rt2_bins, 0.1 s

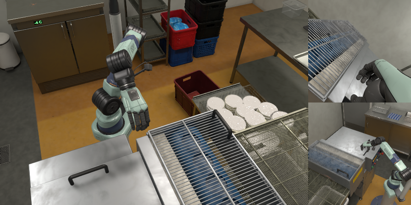R 262 330 1236, 17 10 -98, 60 78 18, 36, tips 15 22 124, 21 72 125, 4 72 125, -12 73 122, -27 75 110. Camera 814 624 2005, -63 -27 -73, -39 92 -1

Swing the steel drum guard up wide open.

0 119 142 129 128 125 142 159 128 128 128 128 128 128 128 128 128 128 128 128 128 128 128
